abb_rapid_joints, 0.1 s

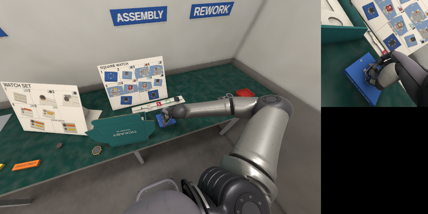R joints 114 65 41 122 -136 -37 74, 467 -170 40, -1 8 -100, 99 17 1, 0, tips 15 29 90, 16 46 92, 5 38 54, -8 35 48. Torso joints 798. Base. Head -19 51. Camera 123 -27 615, 60 -20 -78, -32 -95 0
MoveAbsJ [114.1,64.5,40.5,122.3,-135.8,-37.5,73.8], vmax, fine, tool0;
g_MoveTo 0.1;
Set_thumb [15.0,29.3,90.2];
Set_index [16.0,46.5,91.7];
Set_middle [5.4,37.5,53.9];
Set_ring [-8.3,34.9,48.4];
Set_torso [798.0];
Set_base [0.0,0.0,0.0];
Set_head [-18.7,50.9];

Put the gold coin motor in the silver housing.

MoveAbsJ [113.1,64.1,40.7,121.9,-136.9,-37.3,74.7], vmax, fine, tool0;
g_MoveTo 0.0;
Set_thumb [15.4,33.8,88.2];
Set_index [16.6,42.3,89.5];
Set_middle [5.4,37.5,53.8];
Set_ring [-8.3,34.9,48.3];
